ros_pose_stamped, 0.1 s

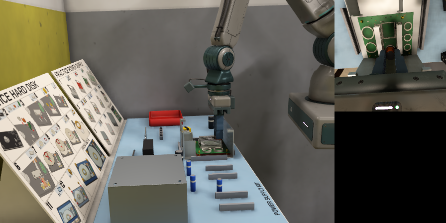R 418 130 62, 0 0 -100, 18 -98 0, 17. Base. Camera 422 1097 369, 15 -96 -24, -99 -14 -3
pose: {position: {x: 0.4178, y: 0.1298, z: 0.0619}, orientation: {x: -0.996, y: -0.089, z: -0.002, w: 0.001}}
gripper: {position: 0.0174}
base: {forward: 0.0000, left: 0.0000, turn_left: 0.000}

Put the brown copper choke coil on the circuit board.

pose: {position: {x: 0.4178, y: 0.1299, z: 0.0519}, orientation: {x: -0.996, y: -0.089, z: -0.001, w: 0.000}}
gripper: {position: 0.0000}
